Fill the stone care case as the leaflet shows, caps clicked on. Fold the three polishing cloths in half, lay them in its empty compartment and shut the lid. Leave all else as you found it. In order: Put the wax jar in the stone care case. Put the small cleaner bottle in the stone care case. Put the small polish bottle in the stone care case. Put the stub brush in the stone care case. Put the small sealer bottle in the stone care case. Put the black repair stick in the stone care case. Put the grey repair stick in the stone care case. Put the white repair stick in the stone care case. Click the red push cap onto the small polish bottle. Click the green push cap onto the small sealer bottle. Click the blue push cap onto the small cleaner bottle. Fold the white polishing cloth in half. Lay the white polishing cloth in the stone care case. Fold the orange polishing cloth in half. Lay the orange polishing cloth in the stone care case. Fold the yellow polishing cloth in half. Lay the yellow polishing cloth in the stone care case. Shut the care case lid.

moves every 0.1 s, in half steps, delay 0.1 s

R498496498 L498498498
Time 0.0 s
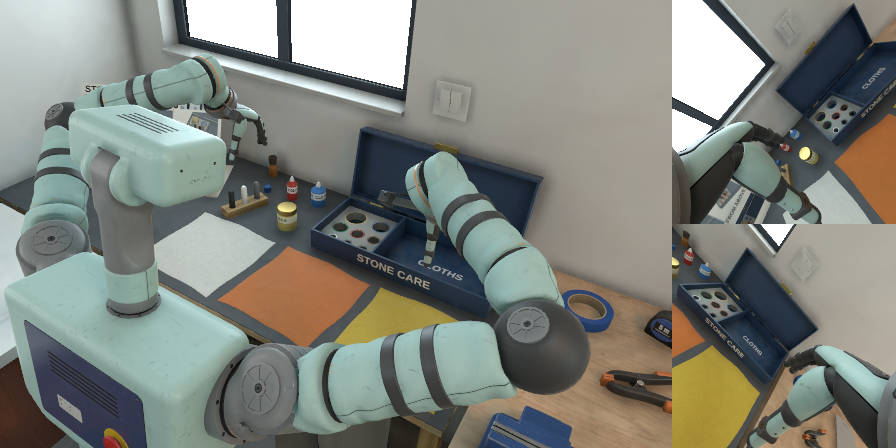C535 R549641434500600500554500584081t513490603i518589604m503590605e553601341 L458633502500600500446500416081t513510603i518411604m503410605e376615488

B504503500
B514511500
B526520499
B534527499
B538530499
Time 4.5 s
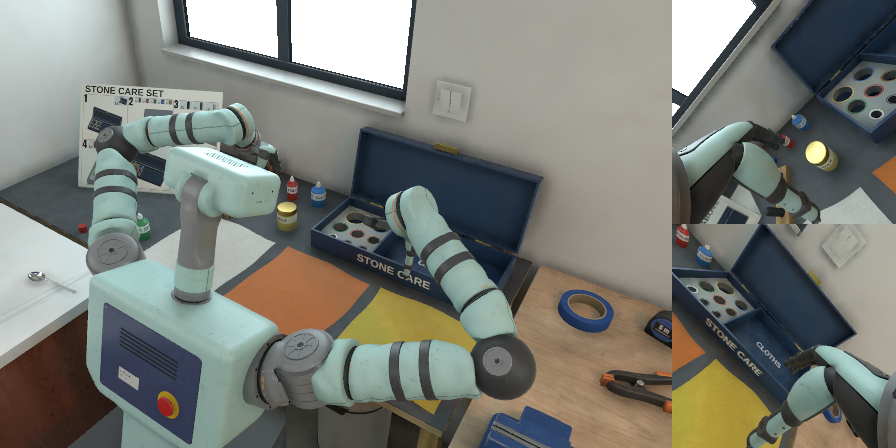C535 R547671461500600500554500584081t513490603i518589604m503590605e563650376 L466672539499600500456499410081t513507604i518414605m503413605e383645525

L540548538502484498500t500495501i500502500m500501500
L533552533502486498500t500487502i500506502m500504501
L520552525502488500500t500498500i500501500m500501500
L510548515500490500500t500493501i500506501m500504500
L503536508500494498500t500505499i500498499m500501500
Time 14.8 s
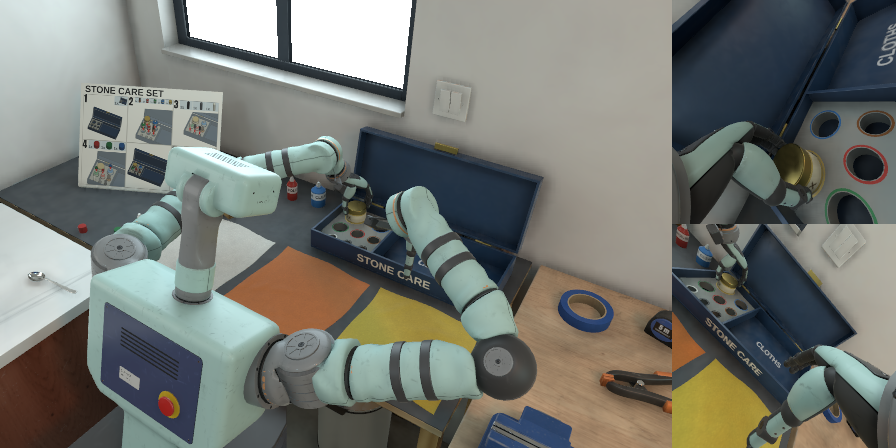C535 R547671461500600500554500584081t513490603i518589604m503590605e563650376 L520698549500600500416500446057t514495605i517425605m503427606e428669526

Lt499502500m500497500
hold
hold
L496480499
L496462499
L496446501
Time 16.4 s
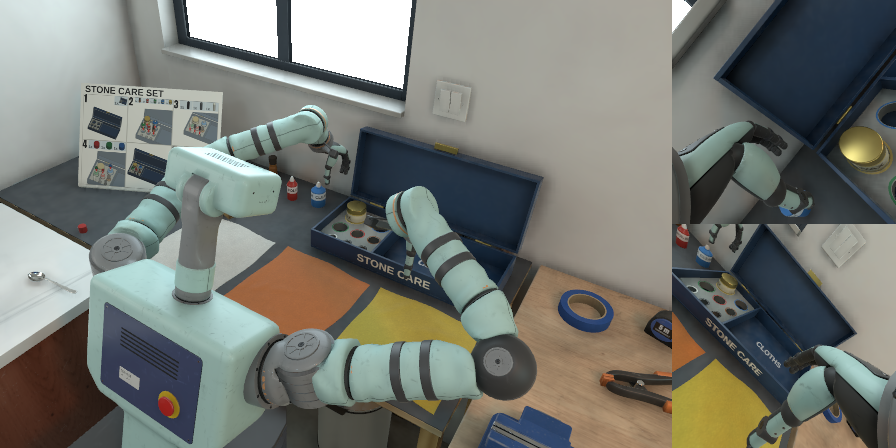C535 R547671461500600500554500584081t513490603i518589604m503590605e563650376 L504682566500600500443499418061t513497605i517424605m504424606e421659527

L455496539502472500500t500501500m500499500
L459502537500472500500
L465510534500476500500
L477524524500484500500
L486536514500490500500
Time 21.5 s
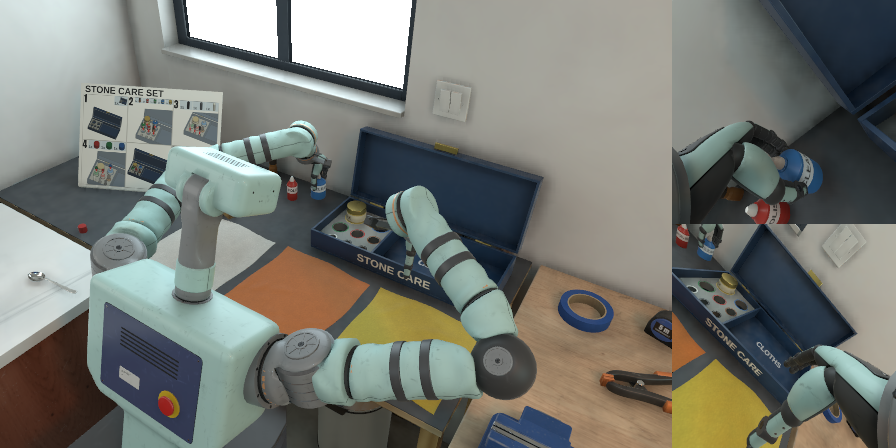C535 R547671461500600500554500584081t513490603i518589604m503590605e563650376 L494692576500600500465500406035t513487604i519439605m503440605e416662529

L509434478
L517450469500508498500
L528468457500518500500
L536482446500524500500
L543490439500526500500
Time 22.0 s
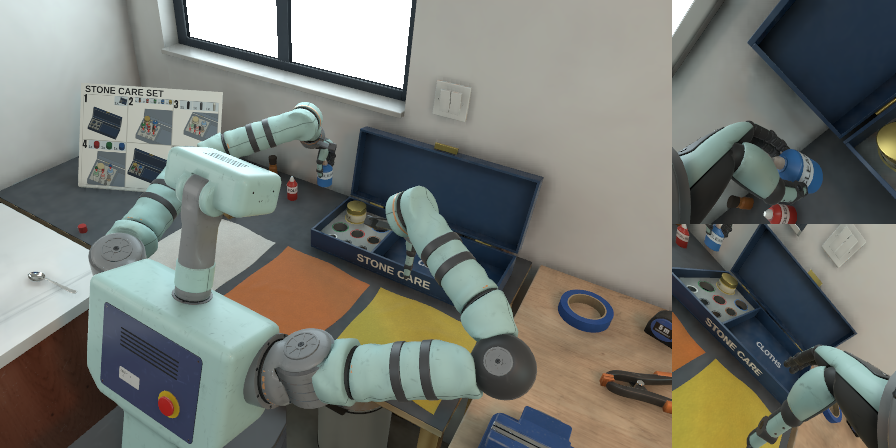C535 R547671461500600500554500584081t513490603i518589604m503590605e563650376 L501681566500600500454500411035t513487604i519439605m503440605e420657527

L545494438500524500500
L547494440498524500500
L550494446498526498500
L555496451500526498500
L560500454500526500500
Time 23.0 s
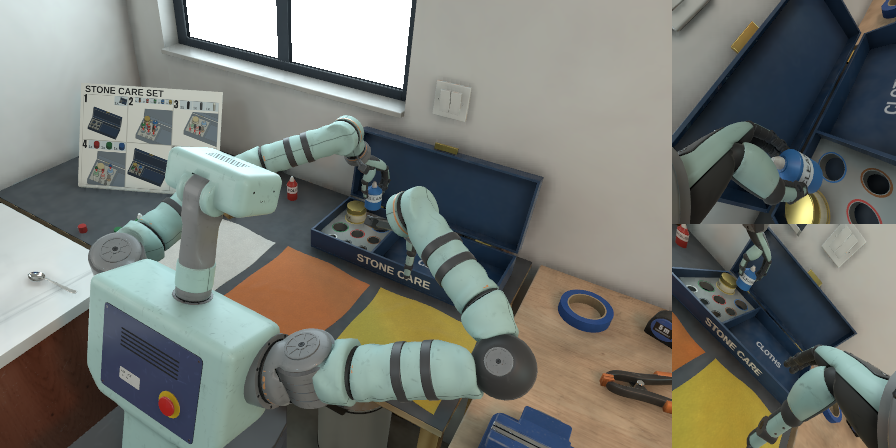C535 R547671461500600500554500584081t513490603i518589604m503590605e563650376 L533682540499600500418499443035t513487604i519439605m503440605e444660514

L519542489
L505544495e503522504
L500536498
L498522498
L496508499
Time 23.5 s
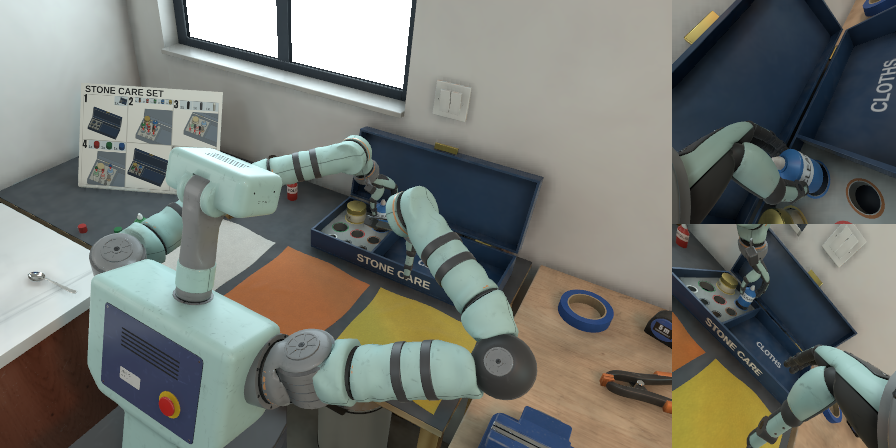C535 R547671461500600500554500584081t513490603i518589604m503590605e563650376 L537693539500600500416500446035t514487604i517439605m504440605e445665515

hold
L496496499
hold
L496498499t500478495i500514497
L496502499500502500500
L494504501
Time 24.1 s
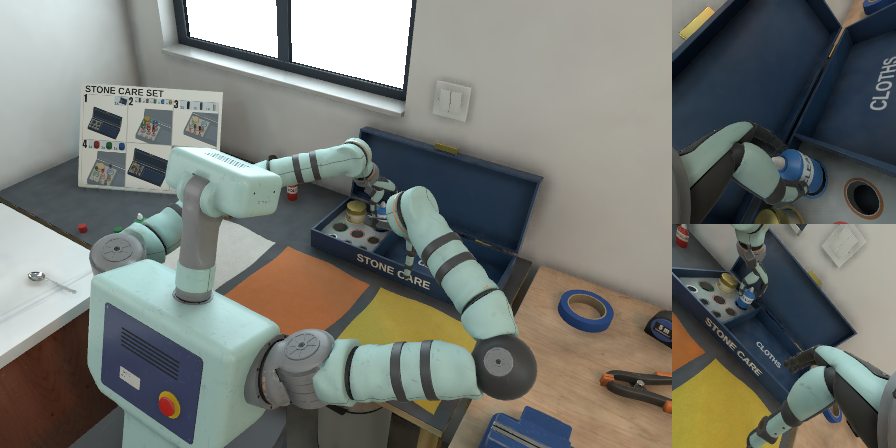C535 R547671461500600500554500584081t513490603i518589604m503590605e563650376 L537694539500600500416500446035t513486604i517439605m504440605e444665515

L494506501
L496508499
L495508497
L496506499
L496506499
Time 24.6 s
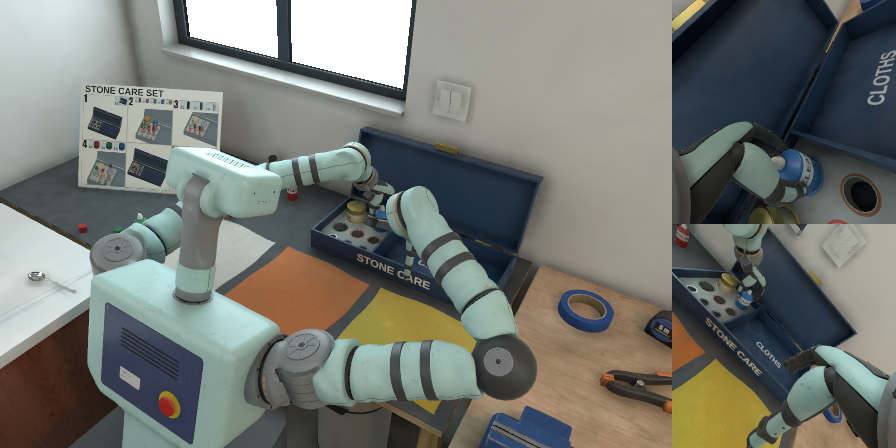C535 R547671461500600500554500584081t513490603i518589604m503590605e563650376 L536697539500600500416500446035t513486604i518439605m504440605e444667516

L496508499
L496508499
L496508499
L496506499
L496506499
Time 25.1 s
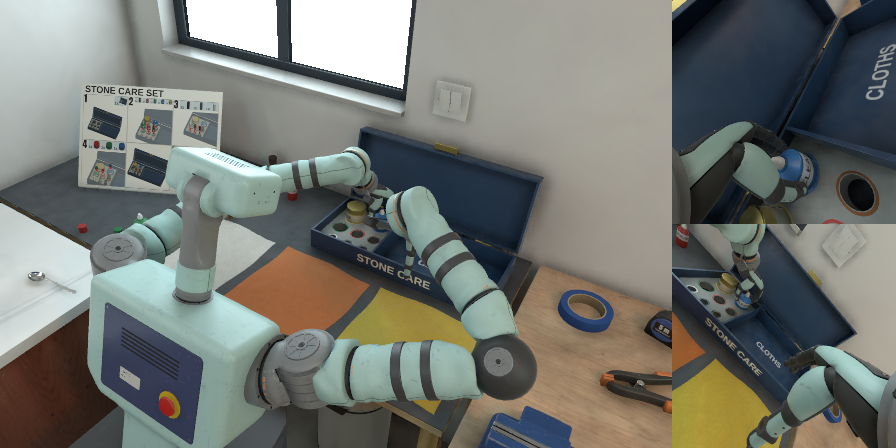C535 R547671461500600500554500584081t513490603i518589604m503590605e563650376 L536700539500600500416500446035t513486604i518439605m504440605e443669516

L498508498
L498506498
hold
hold
L496498499
hold
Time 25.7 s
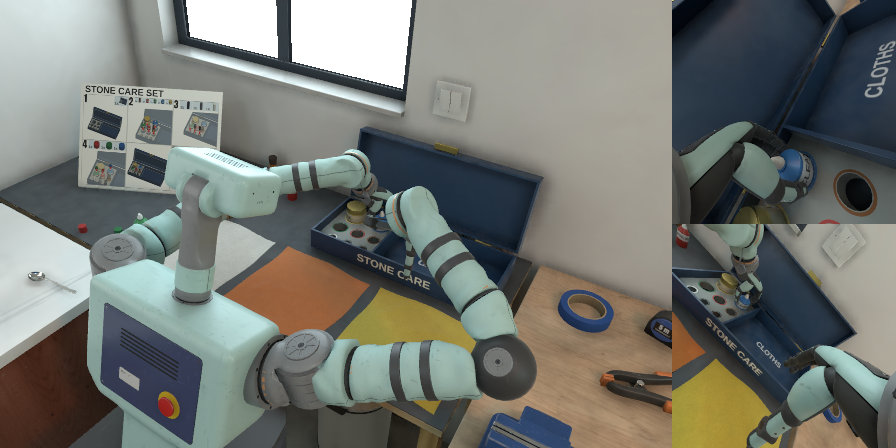C535 R547671461500600500554500584081t513490603i518589604m503590605e563650376 L536701539500600500416500446035t513486604i518439605m504440605e443670516

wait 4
Lt501488498i499508498m500504499
Lt500499500i500501500m500501500
Lt500501500i500499500m500499500
Lt500501500i500498500m500498500
Lt500501500i500498500m500498500
Lt500502500i500497500m500497500
Lt500506500i500494500m500491500
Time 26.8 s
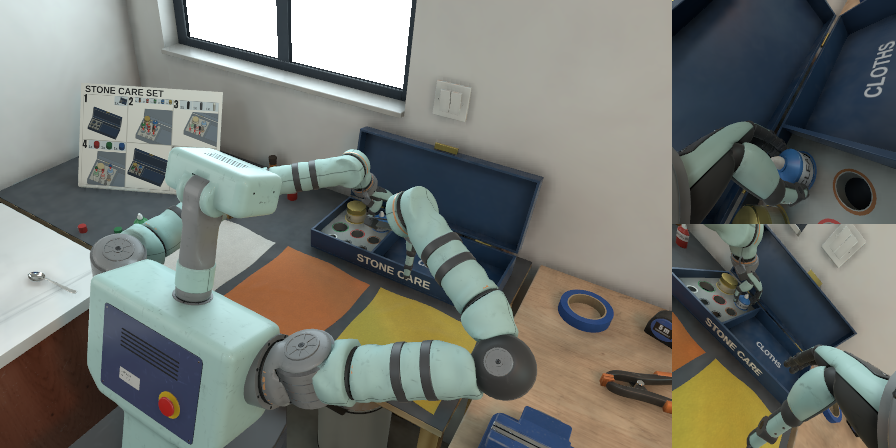C535 R547671461500600500554500584081t513490603i518589604m503590605e563650376 L536701539500600500416500446040t513489605i518436605m504438605e443670517

Lt500504500m500489500
Lt500501500m500488500
Lm500488500
Lm500488500
Lt500499500m499487500
Lm499487500
Lm499486500
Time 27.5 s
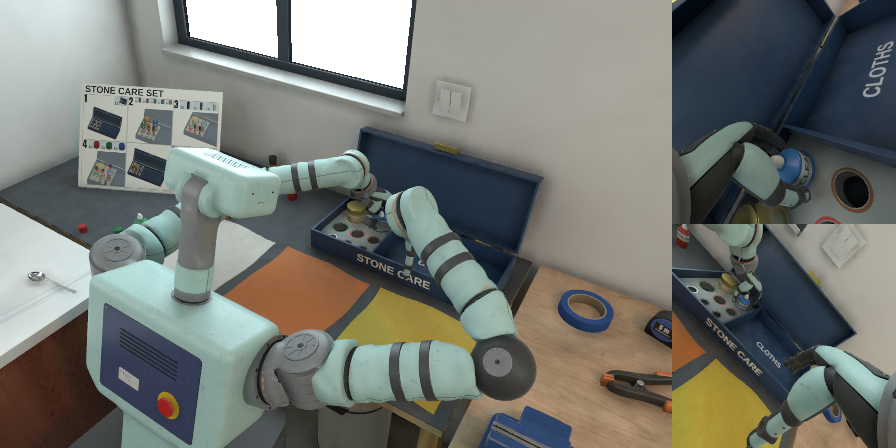C535 R547671461500600500554500584081t513490603i518589604m503590605e563650376 L536701538500600500416500446047t513491605i518430605m504434604e443670517

Lm499485500
L501490504
L501474504m499484500
L499454504
L496438503m499493500
L489430506500498500500m500504501
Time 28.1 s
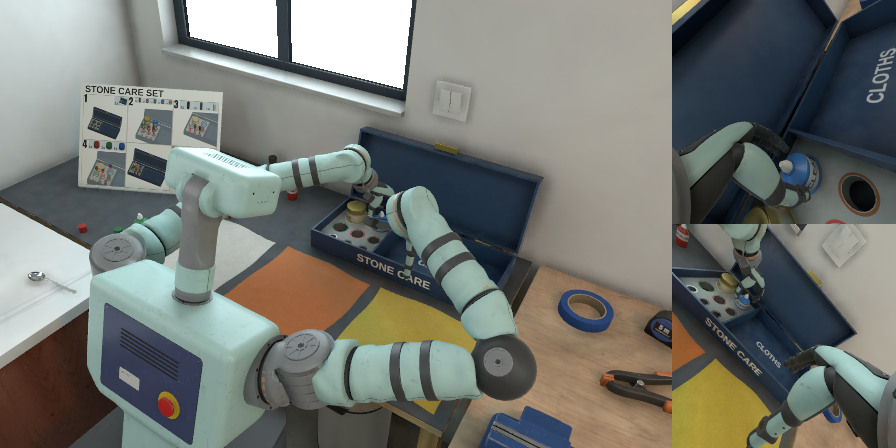C535 R547672461500600500554500584081t513490603i518589604m503590605e563650376 L536695539500600500416500446054t513491605i518430605m503420605e445665515

L474440512500494500500m500510501
L456456519500488500500t500495500i500503500m501501501
L444474529500482500500t500499500i500499500m500501500
L435484534500480500500t500501500i500499500m500504500
L429488537500480500500t500502500
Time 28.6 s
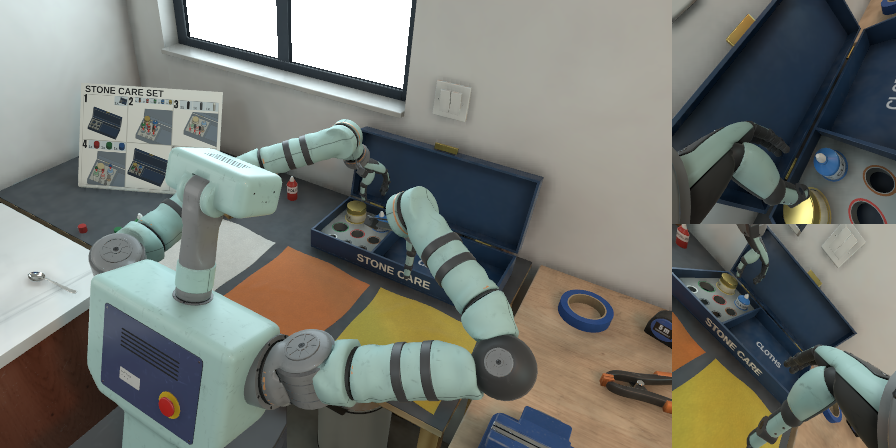C535 R547671461500600500554500584081t513490603i518589604m503590605e563650376 L527683545500600500422500437049t513489605i518431605m503424606e436660520

L429490537500480500500t500502500
L431490537500480502500
L431492539498478502500e454492517
L432496543498478500500e456492517
L434498547500480500500
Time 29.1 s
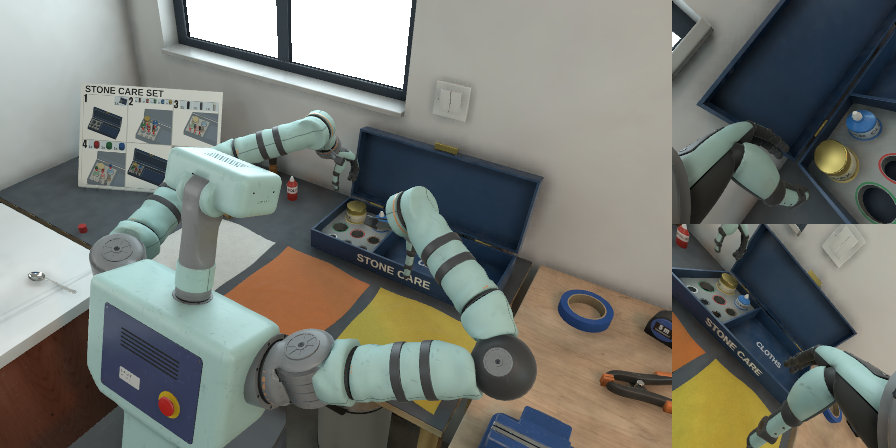C535 R547671461500600500554500584081t513490603i518589604m503590605e563650376 L508681556500600500436500423049t513491605i518430605m503430606e420659527

L437500550500480502500
L439498550500478502500
L439500550500478500500
L439500548500480500500
L439500550500480500500
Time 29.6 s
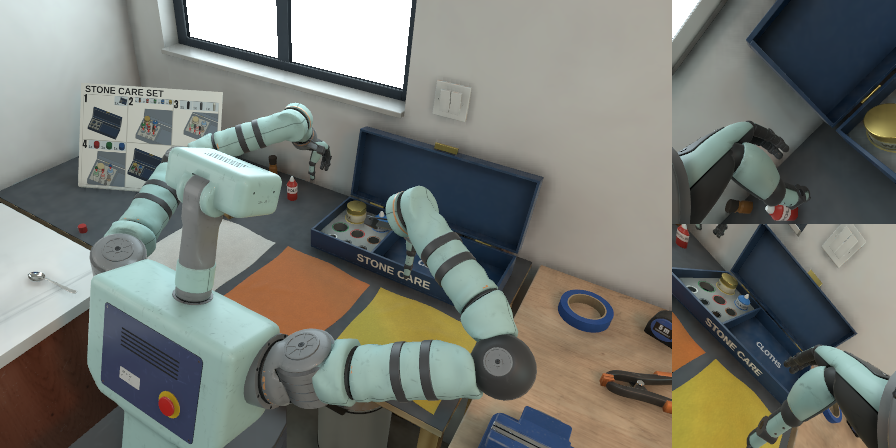C535 R547671461500600500554500584081t513490603i518589604m503590605e563650376 L491682570500600500453500412049t513491605i518430605m503430606e409659530

L439502550500478500500m500499500
L441504548500478500500
L452512540500484500500
L469528525500492502500
L484534513
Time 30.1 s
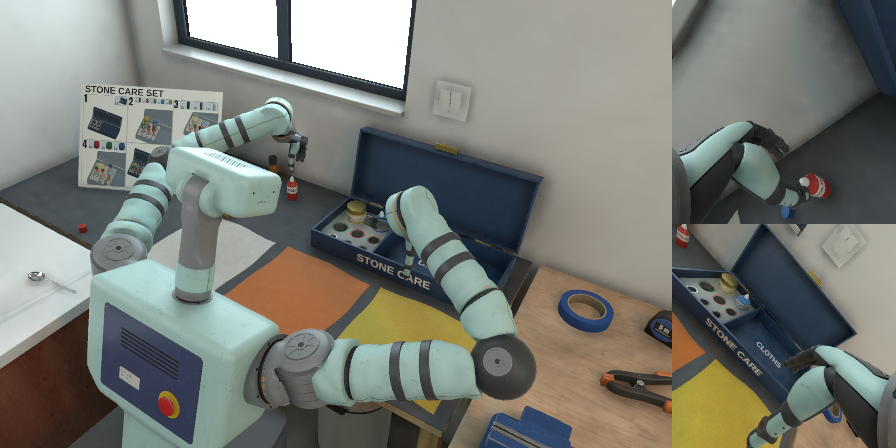C535 R547671461500600500554500584081t513490603i518589604m503590605e563650376 L477685583500600499469499405049t513491605i518430605m503429606e403661531

L491528505
L496516503
L498506498
hold
hold
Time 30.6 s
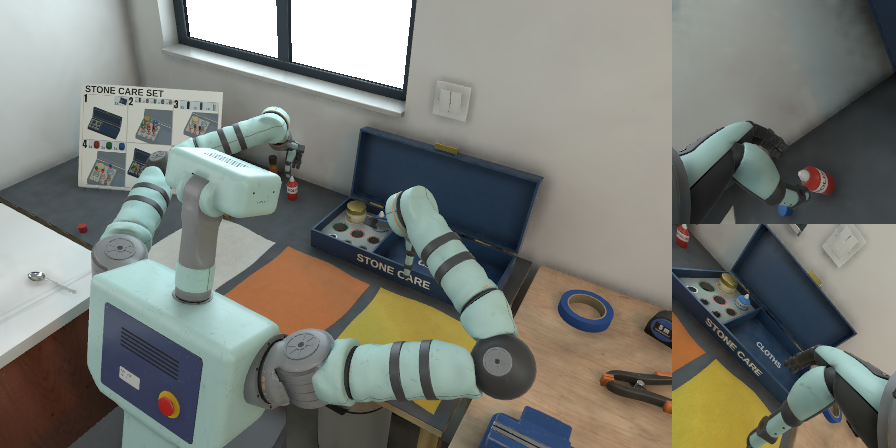C535 R547671461500600500554500584081t513490603i518589604m503590605e563650376 L475691585499600500470499405049t513491605i518430605m503429606e401664532

hold
L500504498
L498512498t500499500i500501500m500501500
L498520498502498498500t500499500
L498526498
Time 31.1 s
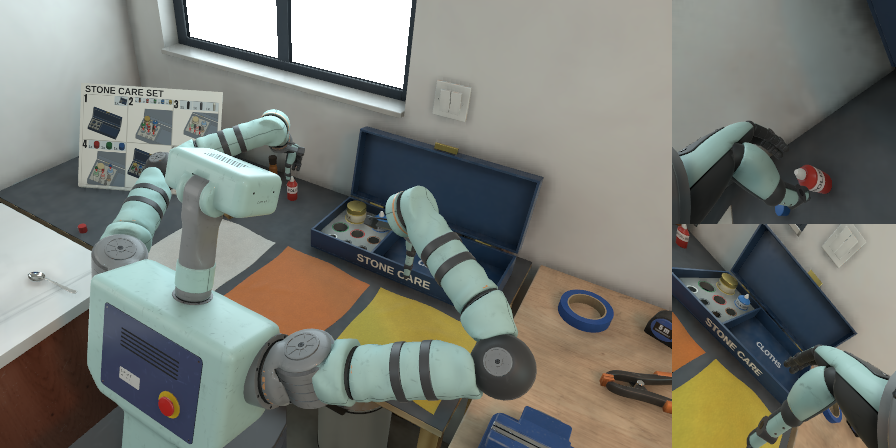C535 R547671461500600500554500584081t513490603i518589604m503590605e563650376 L475694585500600500470500405049t513491605i518430605m503430606e400665532

L497530496
L495530497
L495526497m500501500
L498520498
L498514498
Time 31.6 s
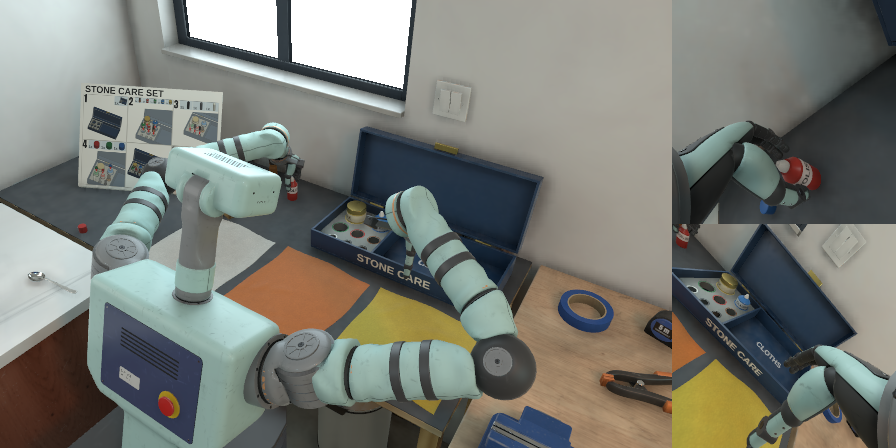C535 R547671461500600500554500584081t513490603i518589604m503590605e563650376 L475702584500600500470500404048t513491605i518431605m503430606e399669533

L498508498
L498502498
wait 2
Lt500497500i500503500m500503500
Lt500495500i500505500m500506500
Li500505500
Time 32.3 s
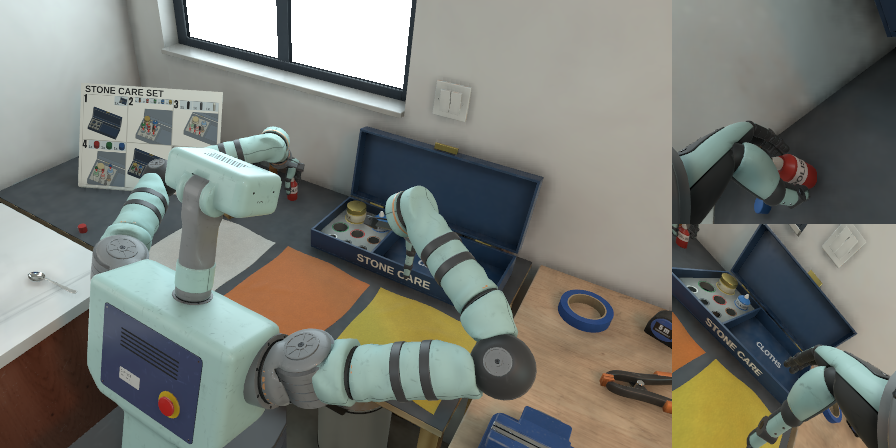C535 R547671461500600500554500584081t513490603i518589604m503590605e563650376 L475704584500600500470500404045t513490605i518432605m503432606e399670533

Lt500496500i500505500m500506500
Lt500496500i500505500m500506500
Lt500496500i500505500m500506500
Lt500496500i500505500m500506500
Lt500496500i500506500m500506500
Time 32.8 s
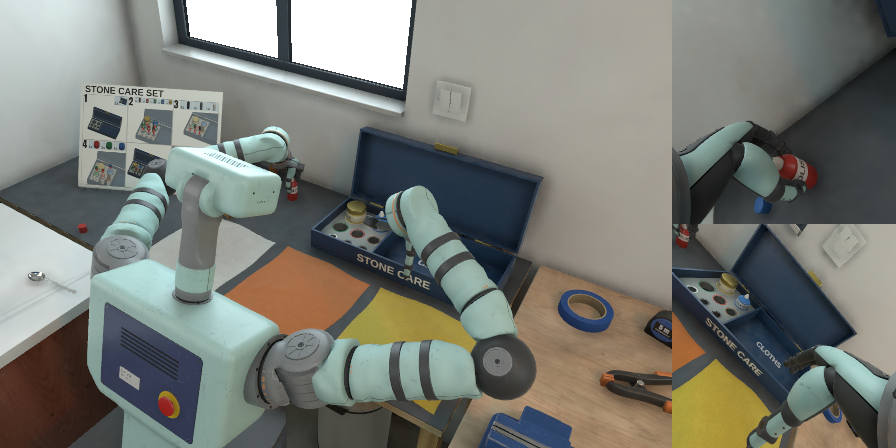C535 R547671461500600500554500584081t513490603i518589604m503590605e563650376 L475704584500600500470500404031t513484605i517440605m503441606e399670533

Lt500495500i500506500m500506500
Lt500500499i500506500m500506499
Lt500495499i500503499m500502499
Lt501487497i500506498m500503498
Lt502478495i500509497m501504498
